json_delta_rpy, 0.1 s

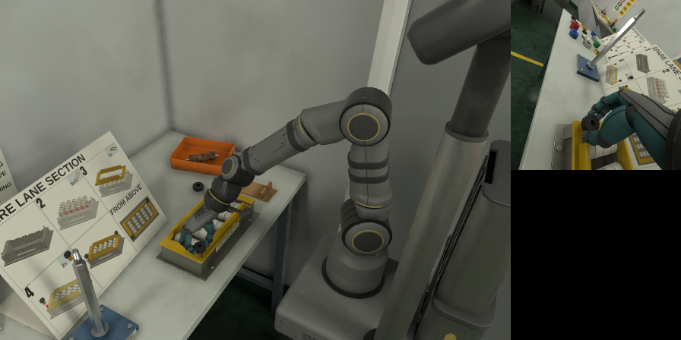R 401 150 853, -1 -1 -100, 61 80 -1, 21, tips 10 22 104, 21 56 105, 6 56 105. Base. Camera -45 705 1582, 39 -72 -58, -87 -49 3

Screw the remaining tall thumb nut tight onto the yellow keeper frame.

{"arm": {"position": {"x": -0.5, "y": 0.1, "z": -0.4}, "rotation": {"roll": 0.0, "pitch": 0.1, "yaw": -5.7}, "grip": 0.08}}
